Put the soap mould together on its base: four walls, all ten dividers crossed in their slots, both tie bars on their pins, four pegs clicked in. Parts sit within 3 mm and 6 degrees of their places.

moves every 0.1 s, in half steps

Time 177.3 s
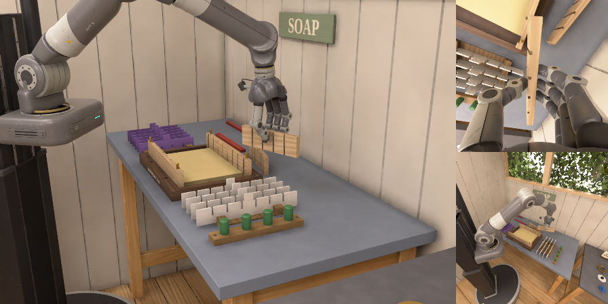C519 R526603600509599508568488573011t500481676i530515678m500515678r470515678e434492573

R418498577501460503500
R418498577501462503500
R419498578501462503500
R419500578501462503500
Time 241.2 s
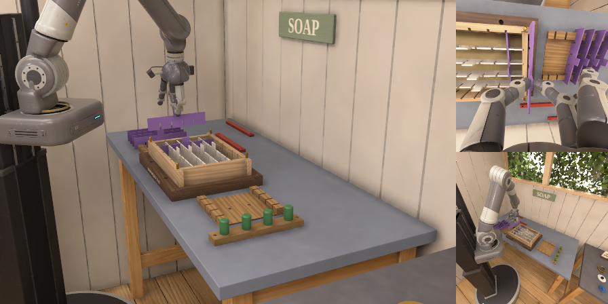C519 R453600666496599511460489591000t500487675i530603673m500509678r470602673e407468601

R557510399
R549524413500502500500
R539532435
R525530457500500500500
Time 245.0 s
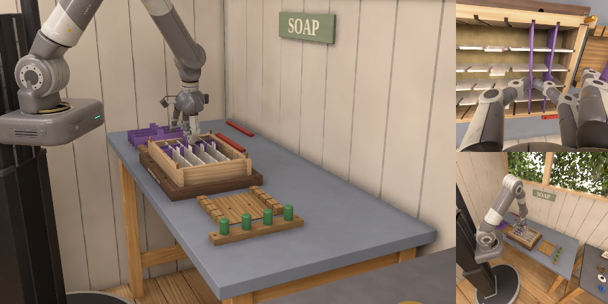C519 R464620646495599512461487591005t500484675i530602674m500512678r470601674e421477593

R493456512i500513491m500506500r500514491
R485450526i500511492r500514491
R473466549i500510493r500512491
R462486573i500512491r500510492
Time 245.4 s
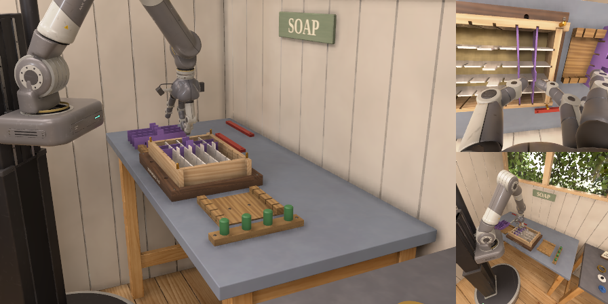C519 R459611655495599512461487591013t500480676i530616664m500517678r470616664e415473595

R451496592i500510492r500505496
R444498604i500506494
R441500609r500505496
R441500609498498499500i500503497r500505496
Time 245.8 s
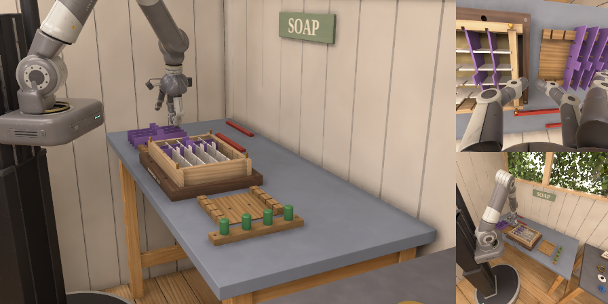C519 R448611675495599511461488591014t500480676i530621660m500517678r470621661e415473607

R441500609i500503497
R439504608i500503497
R445518598i500503497
R456538583i500503497
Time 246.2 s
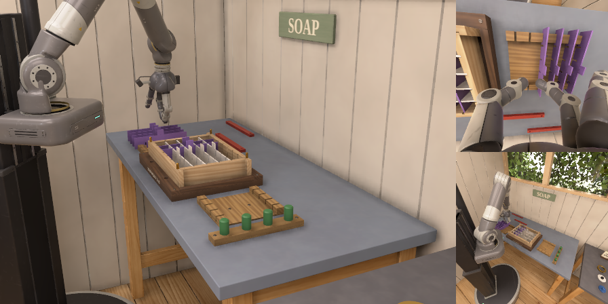C519 R435613698495599510460489591014t500480676i530619662m500517678r470624657e415477622

R469560561i500503497
R479572539
R490560517i500507494
R496538502
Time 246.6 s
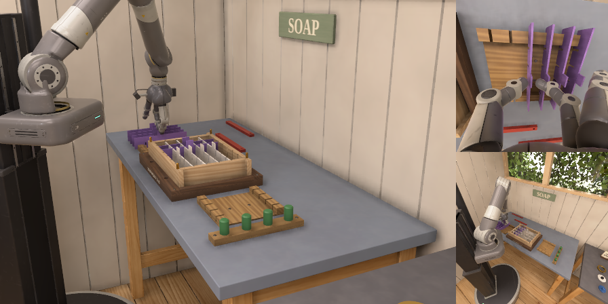C519 R430627708495599510460489591014t500480676i530620661m500517678r470625657e420486635

R500516496i500508493
R502504497i500503497
hold
hold
Rt500504500m500496500
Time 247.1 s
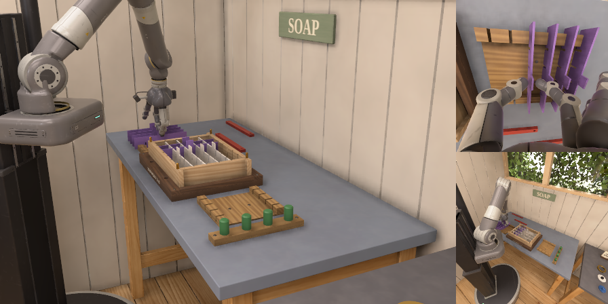C519 R430629708495599510460488591014t500480676i530624657m500517678r470625657e420487635

Rt500505500m500495500
R500500500
Rt500505500m500495500
Rt500505500m500495500
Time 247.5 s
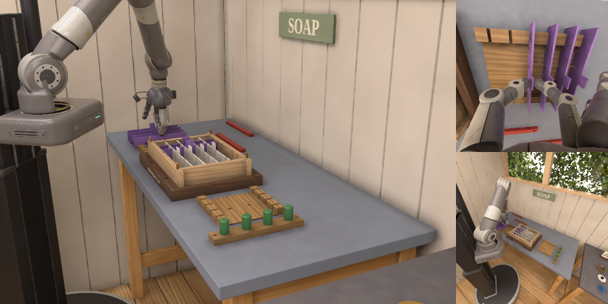C519 R430629708495599511460488591004t500485676i530625657m500512678r470625657e420487635

Rt500505500m500495500
Rt500502499m500496498
Rt500506497i500495504m500489495r500496503
Rt500511495i500493506m500482491r500493506
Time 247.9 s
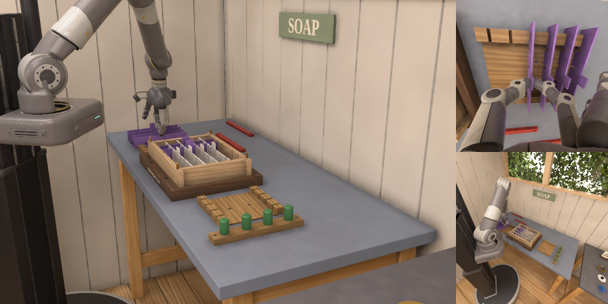C519 R430629708495599511460488591001t500487676i530625657m500511678r470624657e420487635

Rt500512494i500493506m500481490r500493506
R500498500t500513494i500492506m500480490r500492506
R500486500i500492506r500492506
R500472500i500492506m500481491r500492506
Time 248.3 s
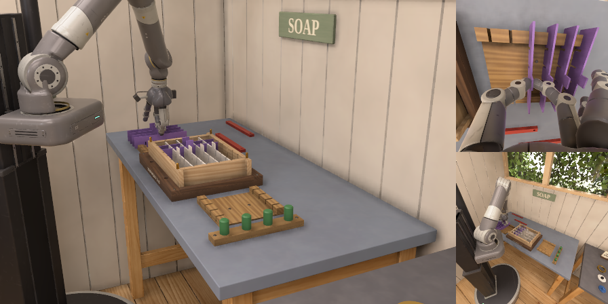C519 R430628708495599511460488591000t500488675i530614665m500509677r470614666e420486635

R499446497i500492505r500492505
R501424494i500492505r500492505
R509410480i500492505r500493504
R520408463i500492505r500493504
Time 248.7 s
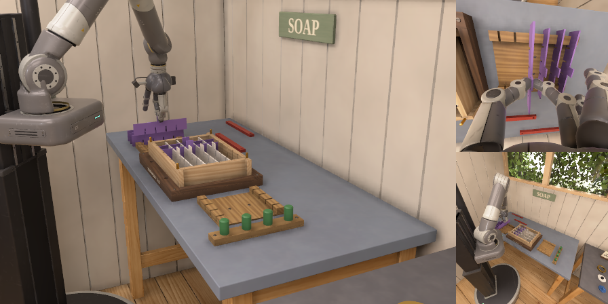C519 R431612706496599511460488591000t500488675i530605671m500509677r470605672e415478626

R533424440
R542448420r500495502
R550474407
R556490396r500497501
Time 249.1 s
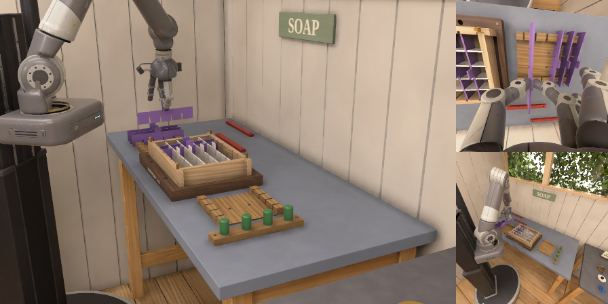C519 R439600690496599511460488591000t500488675i530599675m500509677r470598675e408471612

R558498393r500496502
R556500394
R555502395
R555500395
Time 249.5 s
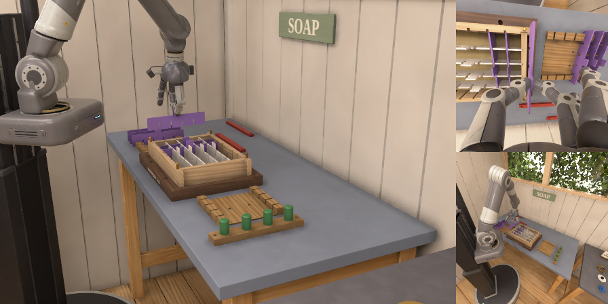C519 R452600666495599511460488591000t500488675i530599675m500509677r470595676e406468600

R555502395
R554506397
R547520412
R539532430
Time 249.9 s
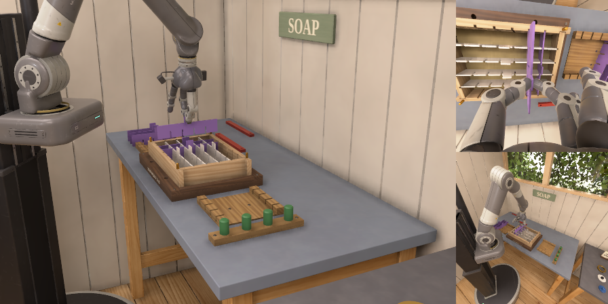C519 R463601646495599511460488591000t500488675i530599675m500509677r470594677e407469592

R526530452
R515522471
R506510485
R502502497
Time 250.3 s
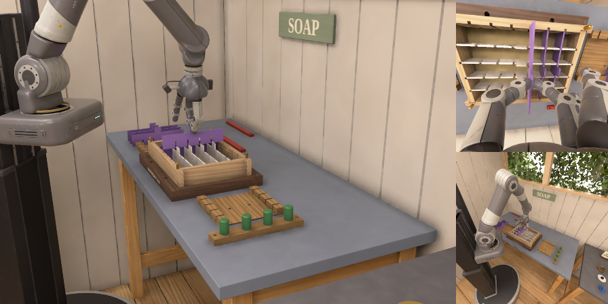C519 R468607637495599511460488591000t500488675i530599675m500509677r470594677e411471589

hold
hold
R498502499504500498500
R498506499508502495500
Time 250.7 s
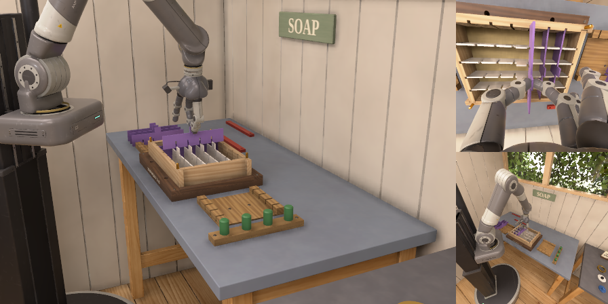C519 R468607637496599512460488591000t500488675i530599675m500509677r470594677e411471588

R498510499
R498512499501500498500
R498510499
R495506497
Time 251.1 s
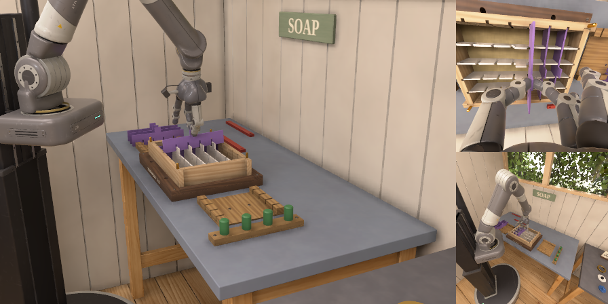C519 R467609637498599514460486591000t500488675i530599675m500509677r470594677e411471587

R497510498501500503500
R502514501500500504500
R503510502498500503500
hold
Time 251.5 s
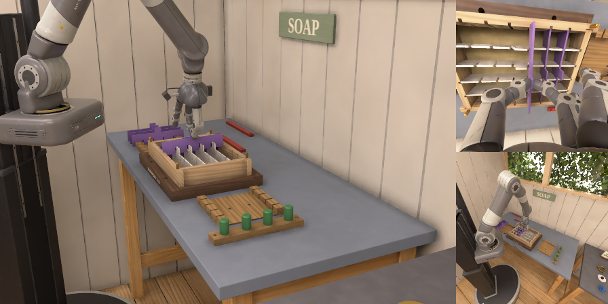C519 R468612636495599513461486591000t500488675i530599675m500509677r470594677e414473587

hold
hold
R503512499499500502500
R504524500501500503500
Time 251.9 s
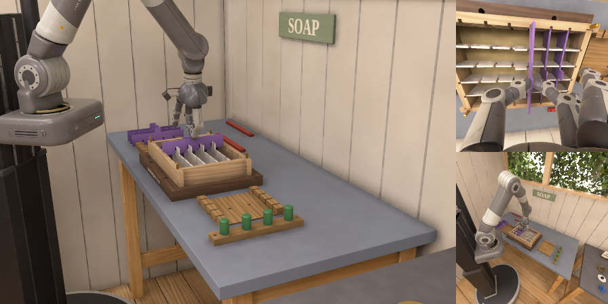C519 R467613636495599513461486591000t500488675i530599675m500509677r470594677e415473588

R504536500
R501540498
R499532502
R500522500
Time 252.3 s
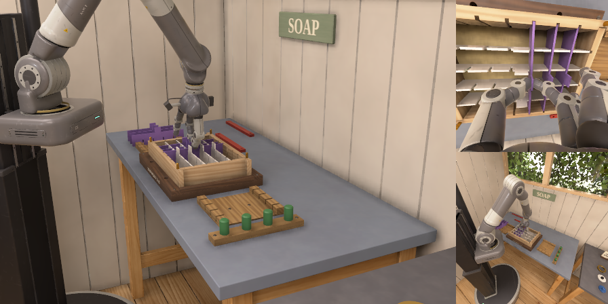C519 R468621637494599513461485591000t500488675i530599675m500509677r470594677e421477587

hold
R498502499
hold
hold
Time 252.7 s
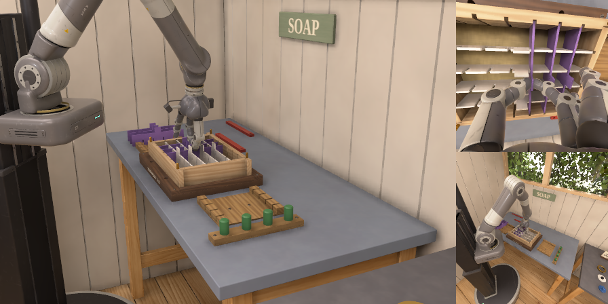C519 R468622636494599513461485591000t500488675i530599675m500509677r470594677e422478588

Rt500506497m500490496
R500500500t500501500m500499500
R500498500t500498500m500501500
R500496500t500497500m500502500
R500484500t500496500m500503500
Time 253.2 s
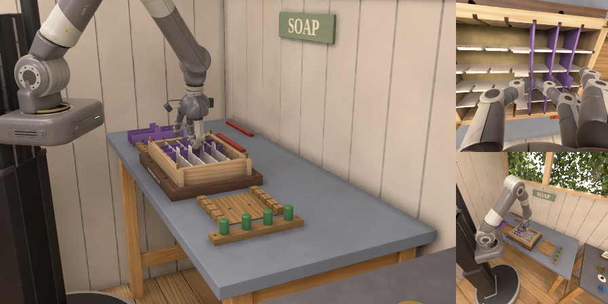C519 R468621636494599513461485591003t500485675i530599675m500512678r470594677e422478588

R498470503t500495500i500507496m500505500r500509496
R492456514i500514491m500505500r500517491
R484450530i500519487r500518489
R470466559i500517488r500515490
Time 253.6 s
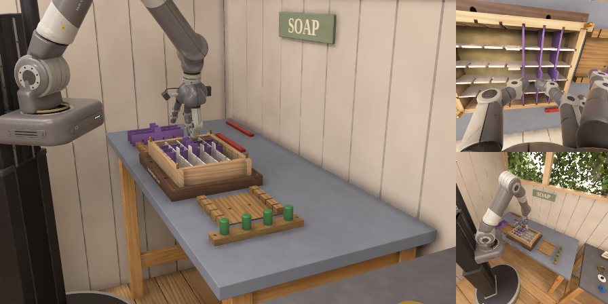C519 R465612641495599514461486591012t500481676i530614665m500517678r470611668e415473589

R457486581497500501500t500499500i500512491m500501500r500514490
R448498600i500507494r500511491
R442500610r500507494
R439500615i500502498r500504496
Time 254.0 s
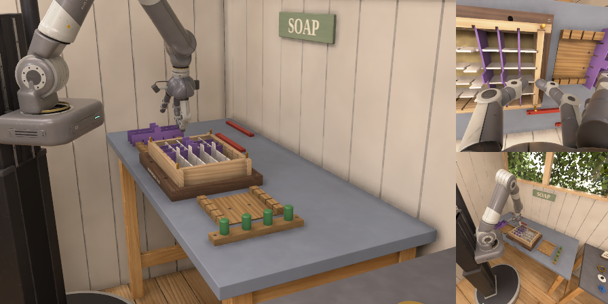C519 R453611664494599512461487591013t500481676i530623658m500517678r470623658e414472600

R440500618498500499500
R441500616i500501499
R439498615
R440498613
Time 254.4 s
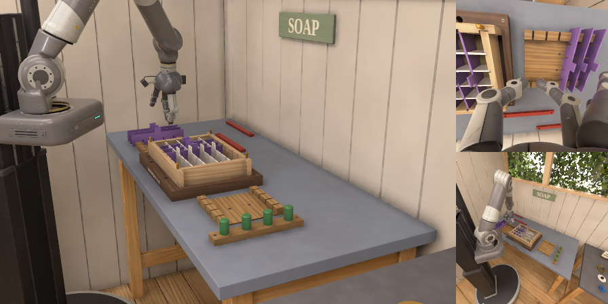C519 R442611687495599511461488591013t500481676i530624657m500517678r470624657e414474615

R440502613501498498500
R444516606
R452536593500500500500
R465560568
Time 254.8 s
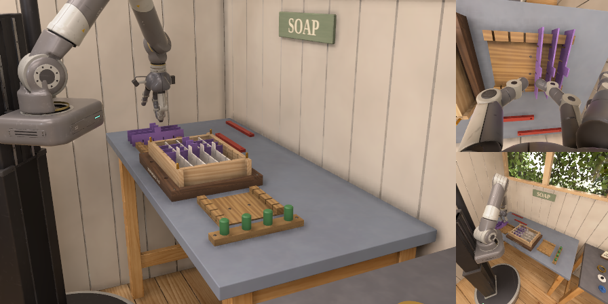C519 R429615711495599510461489591013t500481676i530625657m500517678r470624657e415481632

R476574544
R490562522
R500542504
R502520497
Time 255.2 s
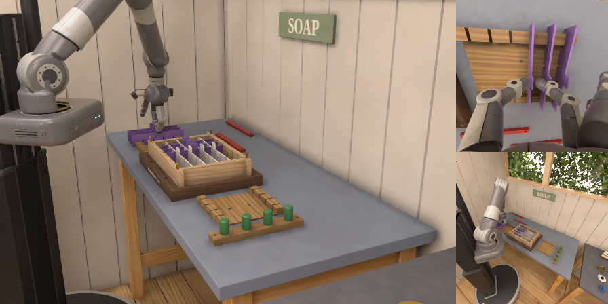C519 R426628717495599510461489591013t500481676i530625657m500517678r470624657e418489642

hold
hold
hold
hold
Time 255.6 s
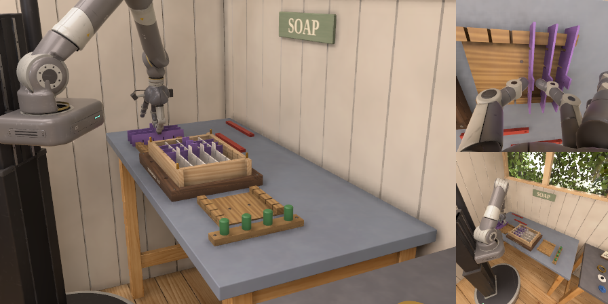C519 R426629717495599510461489591013t500481676i530625657m500517678r470624657e418489642

Rt500504500m500495500
hold
Rt500504500m500495500
Rt500504500m500495500
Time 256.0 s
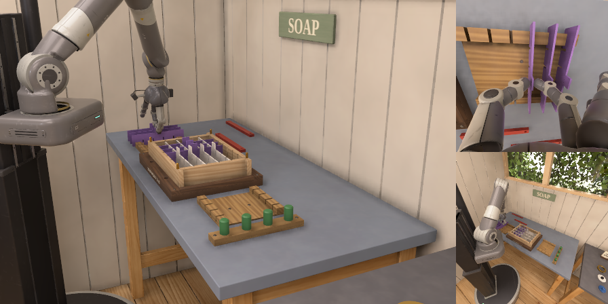C519 R426629717495599510461489591005t500484676i530625657m500512678r470624657e418489642

Rt500504500m500495500
Rt500504500m500495500
Rt500501499m500497498
R500500500t500506497i500496504m500489495r500497503
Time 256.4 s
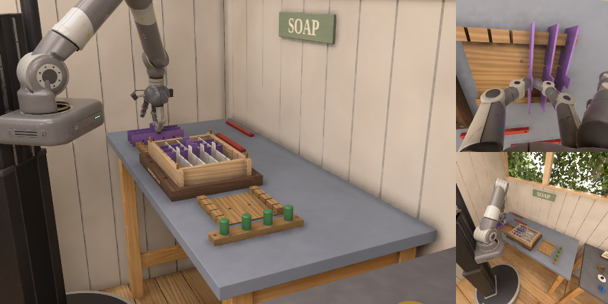C519 R426629717495599510461489591001t500486676i530624657m500510678r470624657e418489642

Rt500511495i500493506m500482491r500494505
Rt500513494i500493506m500481490r500493506
R500492500i500492506m500481491r500492506
R500478500i500492506r500492506
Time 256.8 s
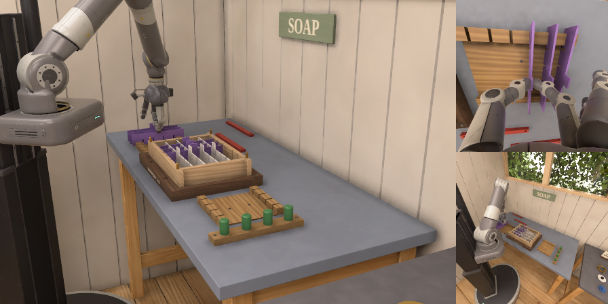C519 R426628717495599510461489591000t500487675i530616664m500509677r470616663e418489641

R501452498i500492506r500492506
R503422495i500492505r500492505
R509404480i500492505r500492505
R519402460i500492505r500492505
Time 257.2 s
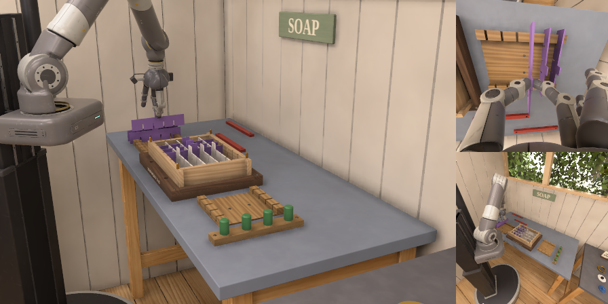C519 R427613715496599511461489591000t500487675i530607670m500509677r470608669e414481633

R531420435i500492505r500492505
R546448411r500492504
R554474393i500497501r500493504
R559492384
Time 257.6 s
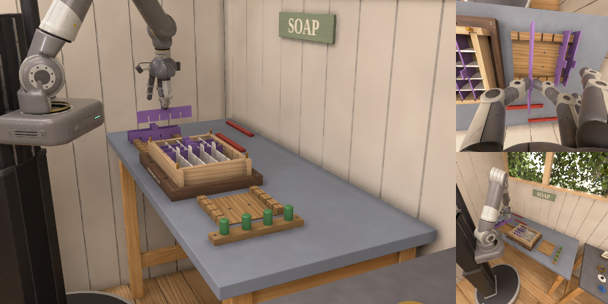C519 R438600693496599511460488591000t500487675i530599675m500509677r470598675e408472617

R560500382i500499500r500496502
R560500382i500497501r500498501
R558500381i500496502e483486453
R557500383
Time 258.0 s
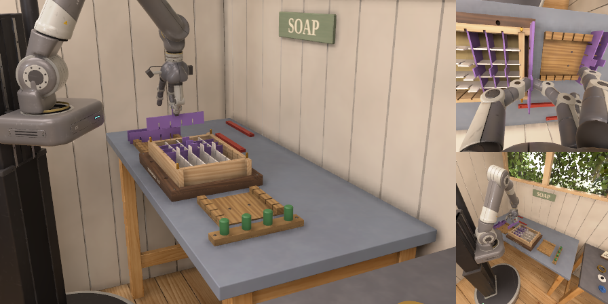C519 R451600667495599511460488591000t500487675i530596676m500509677r470595676e405468604

R559500384
R560500382
R558500386
R558500390
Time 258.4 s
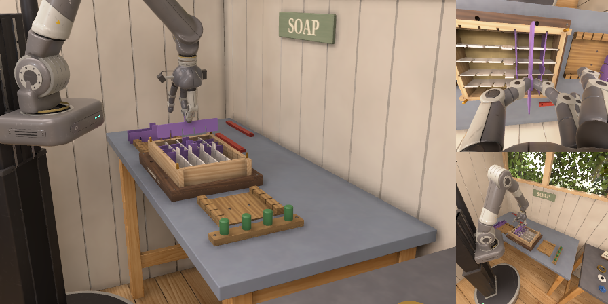C519 R463600645495599511460488591000t500487675i530595676m500509677r470595676e404467594

R549508406
R536520426
R523528453
R513532478
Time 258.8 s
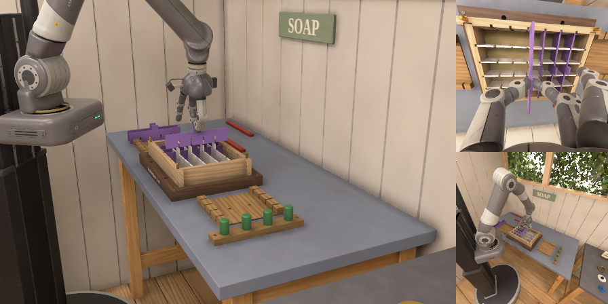C519 R471604628495599511461488591000t500487675i530595676m500509677r470595676e408469588

R505526491
hold
hold
R499498502
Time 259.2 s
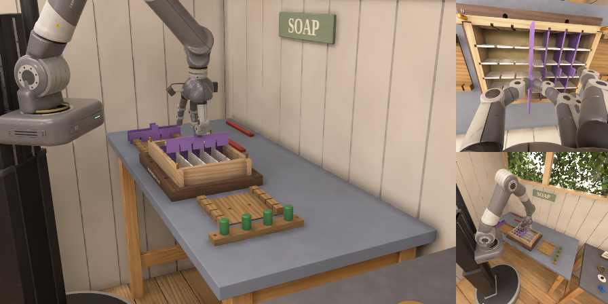C519 R472607627495599510461489591000t500487675i530595676m500509677r470595676e411471587

hold
hold
R499502502502500497500
R498506503506500494500
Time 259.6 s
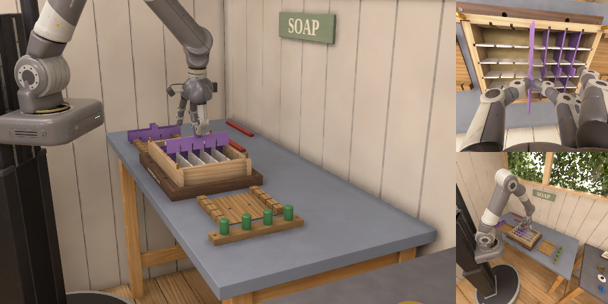C519 R472607627497599511460488591000t500487675i530595676m500509677r470595676e410471587

R499508502
R498510499501500498500
R497510498
R495508497
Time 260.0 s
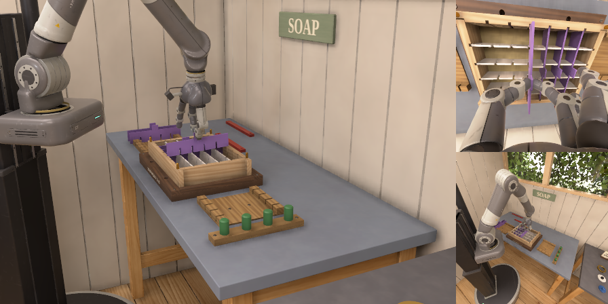C519 R471610627498599513460488591000t500487675i530595676m500509677r470595676e411471587

R498510499499500502500
R502514501497500505500
R502510501
R502502501
